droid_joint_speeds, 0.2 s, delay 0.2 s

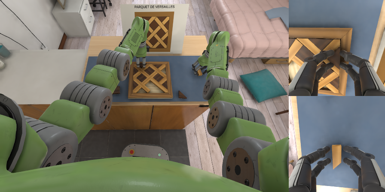R joints 11 48 0 42 144 111 28, 654 -308 32, 0 0 -100, -27 96 0, 34, tips 18 -25 147, 18 25 147, -18 25 146, -18 -25 147. L joints -11 56 7 20 147 107 -18, 659 79 57, -8 -1 -100, 99 9 -8, 12, tips 18 14 146, 18 -15 147, -18 -15 146, -18 14 146. Torso joints 746. Base. Head 5 64. Camera 98 4 751, 43 4 -90, 9 -100 0

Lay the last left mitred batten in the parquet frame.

[0.00, 0.00, 0.00, -0.01, 0.00, 0.00, 0.00, 0.73, 0.000, 0.000, 0.000, 0.000, 0.000, 0.000, 0.000, 0.000, 0.000, 0.000, 0.000, 0.000, 0.00, 0.02, -0.03, -0.01, 0.01, -0.03, 0.01, 1.00, 0.000, 0.000, 0.000, 0.000, 0.000, 0.000, 0.000, 0.000, 0.000, 0.000, 0.000, 0.000, 0.000, 0.000, 0.000, 0.00, 0.00, 0.00]
